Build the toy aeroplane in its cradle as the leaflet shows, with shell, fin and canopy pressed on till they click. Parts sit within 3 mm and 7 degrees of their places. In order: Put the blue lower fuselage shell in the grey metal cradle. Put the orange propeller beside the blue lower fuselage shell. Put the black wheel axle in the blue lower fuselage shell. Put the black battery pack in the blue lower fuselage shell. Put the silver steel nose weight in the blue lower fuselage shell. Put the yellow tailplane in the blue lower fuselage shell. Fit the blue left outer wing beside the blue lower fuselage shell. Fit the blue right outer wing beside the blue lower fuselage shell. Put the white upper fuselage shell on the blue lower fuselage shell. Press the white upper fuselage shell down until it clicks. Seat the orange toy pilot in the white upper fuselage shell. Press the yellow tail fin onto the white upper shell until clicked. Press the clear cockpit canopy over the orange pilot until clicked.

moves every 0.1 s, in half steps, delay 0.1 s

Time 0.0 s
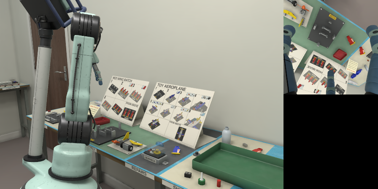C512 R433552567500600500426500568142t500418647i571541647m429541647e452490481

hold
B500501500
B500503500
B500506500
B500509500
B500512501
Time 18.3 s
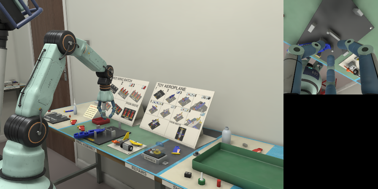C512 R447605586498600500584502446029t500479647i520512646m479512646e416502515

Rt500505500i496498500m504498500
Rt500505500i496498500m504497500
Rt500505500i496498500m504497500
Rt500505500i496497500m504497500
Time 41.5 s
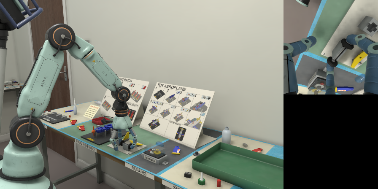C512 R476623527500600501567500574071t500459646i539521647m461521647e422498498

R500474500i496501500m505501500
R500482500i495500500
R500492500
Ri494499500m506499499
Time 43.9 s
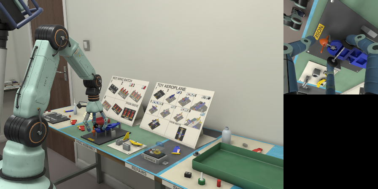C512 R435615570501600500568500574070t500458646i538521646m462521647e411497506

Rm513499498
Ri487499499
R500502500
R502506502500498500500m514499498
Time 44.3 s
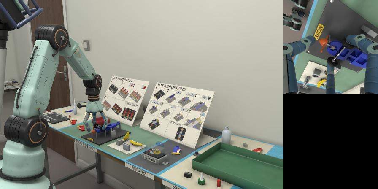C512 R435615570501600500568500573071t500458646i539521647m462521647e411497506

R502510502i486499498
R502508502
R500506500i485499498
R500504500
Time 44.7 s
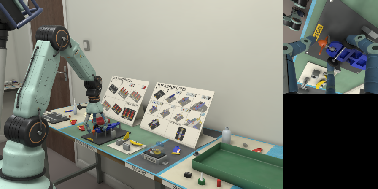C512 R435617570501600500568500574071t500458646i539522647m462522647e412498508

R500504500i485498497
R500510500m515498497
R500514500i484498497
R500516500i484498497
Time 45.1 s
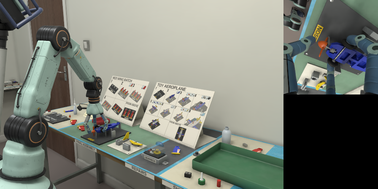C512 R435619570501600500568500574071t500458646i538522647m462522647e412498508

R500514500
R500508500i484497497m516497497
hold
hold
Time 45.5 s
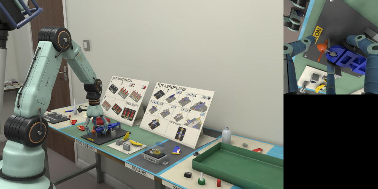C512 R435621570501600500568500574071t500458646i538522647m462522647e413499510

Rt500492500i490501498m510501498
Rt500491500i492502498m508502498
Rt500493500i493503498m507503499
Ri494503498m506503499
Ri495503499m505503499
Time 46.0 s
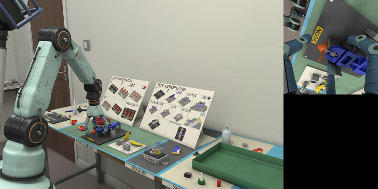C512 R435621570501600500568500574078t500449646i539523646m461523646e413499510

Ri496503499m504503499
Ri497503500m503503500
Ri498503500m502504500
Ri499503500
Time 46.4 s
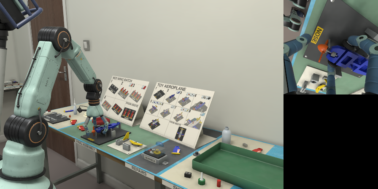C512 R435621570501600500568500574080t500449646i539525646m461524646e413499510

Ri500502500m501502500
Ri500501501m500501500
Ri501501501m499501500
Ri501501501m498500500
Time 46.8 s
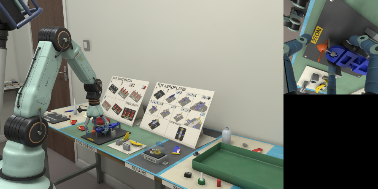C512 R435621570501600500568500574082t500449646i540527646m460527646e413499510

Ri502500500
Ri503499500m497499500
Ri503498500m497499500
hold
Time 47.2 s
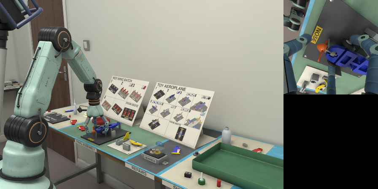C512 R435621570501600500568500574085t500449646i543526647m458526646e413499510

R500496500
R500478500
R504460494500498500500
R525456475500494500500
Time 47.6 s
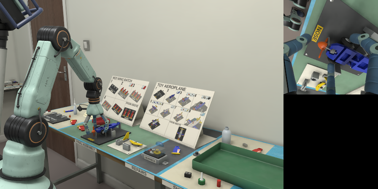C512 R435618570501600500567500574086t500449646i544525647m456526646e412498509

R550462454500492502500
R567470439500488502500
R575476431500484500500
R577478429498484498500
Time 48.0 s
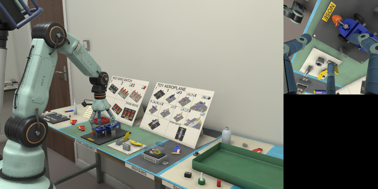C512 R447610559500600501562500579086t500449646i544525647m456526646e411495500

R577480429498486498500
R577480429498486498500
R579480427498484500500
R577480429498484500500
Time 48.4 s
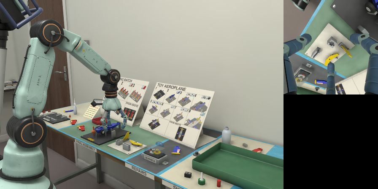C512 R464606544500600501552500585086t500449646i544525647m456526646e411494495

R579480427498486498500
R577480429498486498500
R577480427498484498500
R579480427498484498500
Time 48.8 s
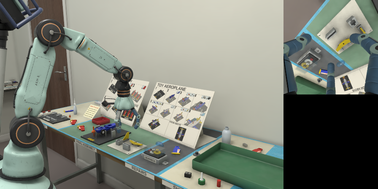C512 R481601529500600501542499591086t500449646i544525647m456526646e413494494

R579480427498486500500
R579480429498486500500
R579480429498484498500
R579480427498484498500
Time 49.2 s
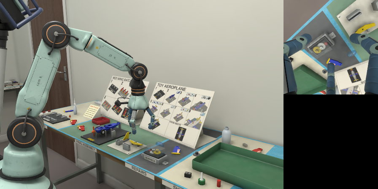C512 R500596511499600501530499595086t500449646i544525647m456526646e423497493

R577480429498486498500
R577480429498486500500
R577480429498486500500
R577480429498486498500
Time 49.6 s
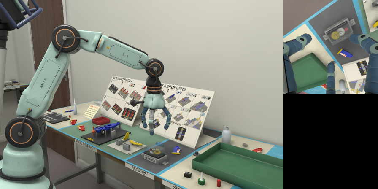C512 R515592497499600500520500598086t500449646i544525647m456526646e432500491

R577480429500484498500
R577480429500484500500
R577480429498486500500
R569482437498488498500
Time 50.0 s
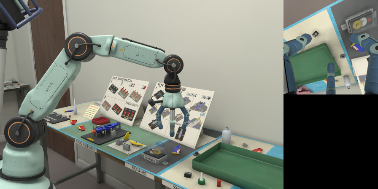C512 R533587482499600501509500600086t500449646i544525647m456526646e446507485

R558486446500490498500
R546488458500492498500
R531492471498494498500
R515496485
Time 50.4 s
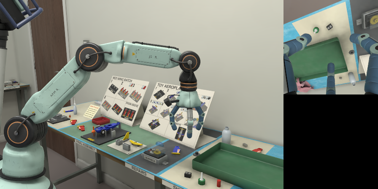C512 R544584471499600500502500600086t500449646i544525647m456526646e457517479

R504498496500498500500
hold
hold
R500520502t500507500i494497500m506496500
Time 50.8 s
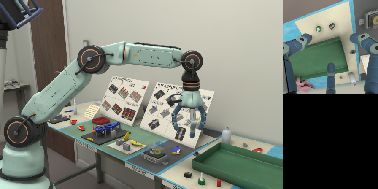C512 R546584470499600500500500600086t500449646i544525647m456526646e459519478

R498540504t500512500i490494500m510493500
R498562504500496500500t500512500i490494500m510493500
R498576504t500512500i489494500m510494500
R496588504500496498500t500512500i489494500m510494500
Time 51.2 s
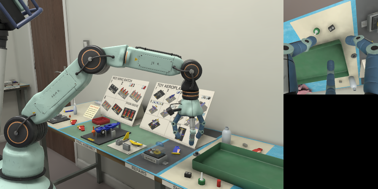C512 R545594471499600500498500600063t500461647i535520647m465520646e459519478

R496592504500494498500t500502500i496498499m503498500
R496588504498494498500t500506498i492495497m508496498
R498576504498496498500t500501500i498499500m501500500
R498558502500498500500t500505499i495497499m505498499
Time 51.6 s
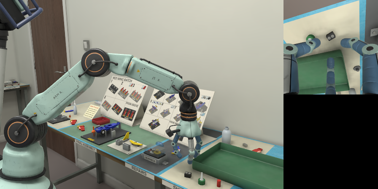C512 R544614472500600500495500600044t500469646i526515645m474515646e462522480

R498538502t500501501i500500501m501500501
R500520500t500502500i497499500m503498500
R500506500t500499501i501501501m498501501
Rm499500501
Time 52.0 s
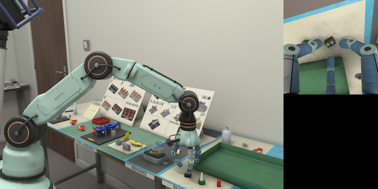C512 R544621472500600500494500600040t500472646i524514646m476514646e464524480

hold
R500500500500498500500
R500506500500494500500
R498512500500492500500
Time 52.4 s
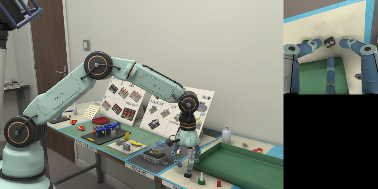C512 R544621472500600500493500600042t500471647i525515647m474515647e464524480

R498518500
R500522500
R502526500
R500524500
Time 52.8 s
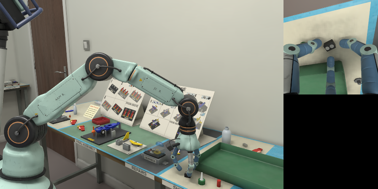C512 R544625472500600500490500599042t500471647i525515647m474515647e465525480

R500514500
hold
hold
Rt500505500i496497500m505497500
hold
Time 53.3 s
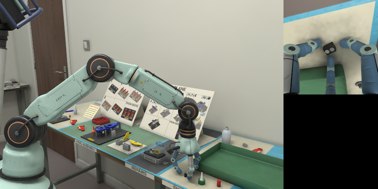C512 R544628472500600500490500599040t500472647i524514647m475514647e466527480

Rt500506500i496497500m505497500
Rt500505500i496498500m505497500
Rt500505500i496498500m505497500
Rt500505500i496498500m505497500
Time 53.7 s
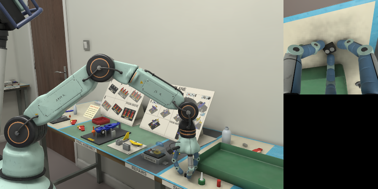C512 R544628472500600500490500599028t500478647i520511647m481511647e466527480

Rt500505500i496497500m505497500
Rt500505500i496497500m505497500
Rt500500499i495497500m501499499
Ri495498500
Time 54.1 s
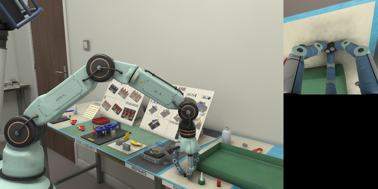C512 R544628472500600500490500599019t500483647i515508647m485509648e466527480

Rt500504498i497499498m505496497
Rt500509498i495497497m510494496
Rt500508498
R500492500m508495497
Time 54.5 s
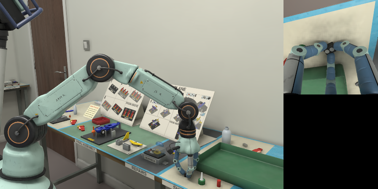C512 R544628472500600500490500599017t500483647i513507646m486509647e466527480

R500482500m507494497
R500474500
R500474500m507493496
R500474500
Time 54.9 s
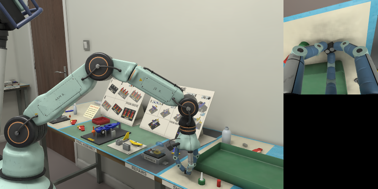C512 R544624472500600500490500599017t500483647i513507646m486510648e465525480

R500478500
R498486500
hold
hold
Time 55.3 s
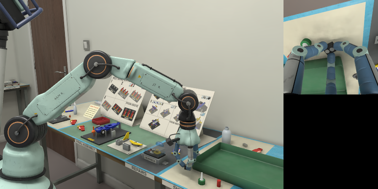C512 R544620472500600500490500599017t500483647i513507646m486509647e463524480

hold
R500480500
R498458504500498500500
R481452523500494500500
R462458546500490500500
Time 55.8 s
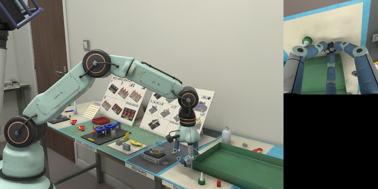C512 R543616472500600500489500599017t500483647i513507646m486509647e462522480

R447474568500480500500i496498498m506492496
R439490579500474500500
R432498585500472502500
R432498585500474502500i495497497m507492495
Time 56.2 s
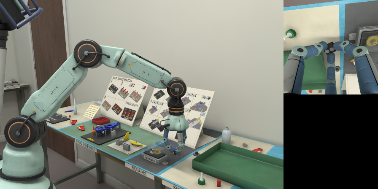C512 R533610485501600500476500597017t500483647i513507646m486509647e452513486

R434498583500476500500t500507497
R434498583502474500500m508492496
R432498585502474502500
R432498585500476502500
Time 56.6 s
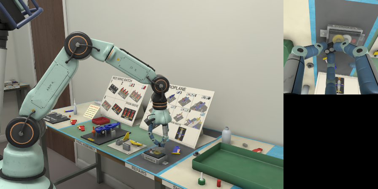C512 R518609504501600500457501590016t500483647i513507646m485509647e440506493

R434498583500476502500
R432498585502474502500
R432500585502474502500
R434500585500474500500i496497498m508492495
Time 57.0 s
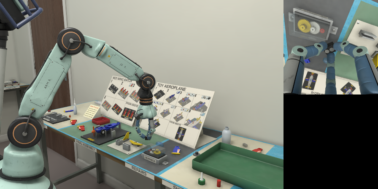C512 R503609522501600500441500581016t500483647i513507646m485509648e431502498

R434498583500476500500
R432498583502476502500
R432498585502474502500
R434498585502474502500
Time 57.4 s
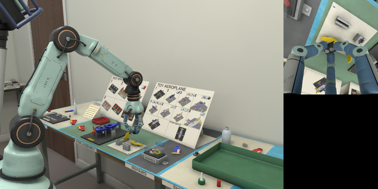C512 R488609541501600500427501568016t500483647i513507646m486508647e425500501

R434498585502476502500
R432500585500476502500i497498499
R432500585500474500500
R434498585502474500500
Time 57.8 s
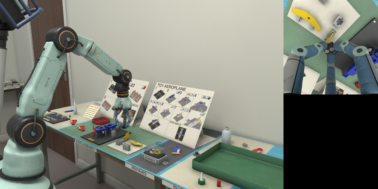C512 R473608559500600499415501553016t500483647i513507646m486509647e421500506

R434498585502474502500
R434500583502474502500
R441506574502476502500
R451512562502480500500
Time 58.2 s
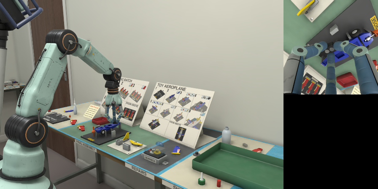C512 R458608578500600500406500535017t500483647i514507646m486509647e419502513

R470522539
R487530517
R498520504
hold
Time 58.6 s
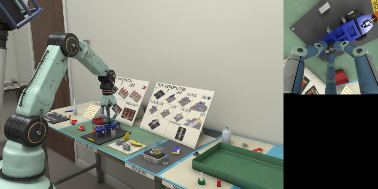C512 R451612587501600500404501526017t500483647i514507646m486509647e419505519

R500500500
hold
R500502500500498500500
R500504498500492500500
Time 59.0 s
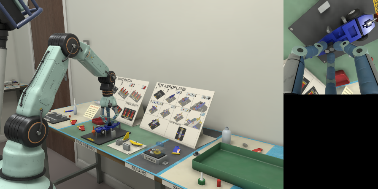C512 R451613587500600501403500526017t500483647i514507646m486509647e419505519

R498506498500488500500
R498506500
R500504500
R500504500
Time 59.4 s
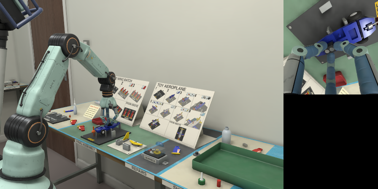C512 R451614587500600501402500521017t500483647i514507646m486509647e419505519

R500504500
R500506500
R500510500
hold
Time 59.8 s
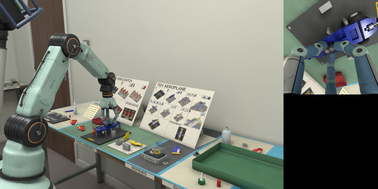C512 R451615587500600501402500521017t500483647i514507646m486509647e419506519

hold
hold
hold
Rt500506497i498498498m505494497
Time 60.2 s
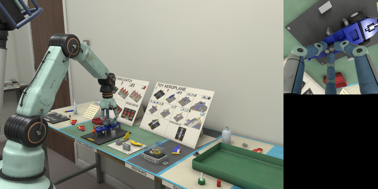C512 R451616587500600501402500521017t500483647i514507646m486509647e419506520

Rt500502499i499499499m502498499
Rt500499500i501501500m499501500
Rt500497500i503502500m497502500
Rt500495500i505503500m495502500
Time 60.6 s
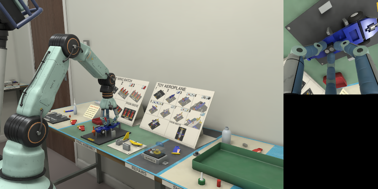C512 R451616587500600501402500521019t500482647i515507646m485510647e419506520

Rt500494499i505504500m494503499
Rt500494500m494502500
Rt500497500
Rt500501500m499500500
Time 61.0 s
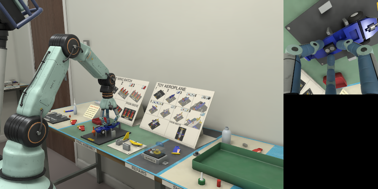C512 R451616587500600501402500521031t500475647i519511646m480512647e419506520

hold
hold
R500484500m501500500
R498468498t500497500i503502500m498501500
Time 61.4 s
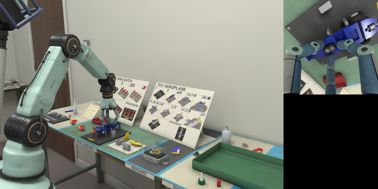C512 R451615587500600501402500521031t500477647i520511646m479512646e419505519

R492462490500510500500
R485462483500524500500
R477462477500538502500
R475466473498546502500
